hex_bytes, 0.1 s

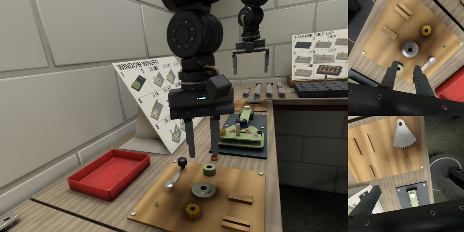R 316 93 851, 0 100 0, 91 0 -42, 110. L 39 179 346, 0 100 -1, -100 0 2, 33. Base. Camera 1126, -3 29 96, 99 11 0

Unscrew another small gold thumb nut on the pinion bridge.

80080080080080080000071B7DB7ED80A803A1BB27800800800
